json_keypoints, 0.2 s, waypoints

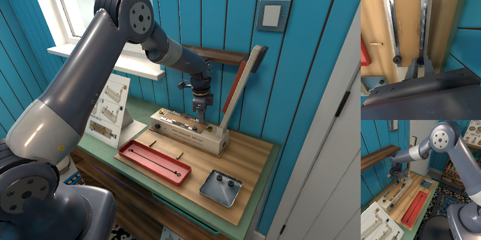R 516 -364 103, 4 -3 -100, 97 -23 5, 18. Base. Camera -168 -311 600, 81 4 -59, 1 -100 -6
{"arm": {"points": [511.6, -360.1, 223.2, 497.8, -359.8, 102.5, 535.0, -368.6, 104.3]}, "base": [0.0, 0.0, 0.000]}

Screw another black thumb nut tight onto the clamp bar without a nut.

{"arm": {"points": [511.6, -360.0, 223.6, 503.1, -352.7, 102.8, 529.8, -375.4, 104.7]}}
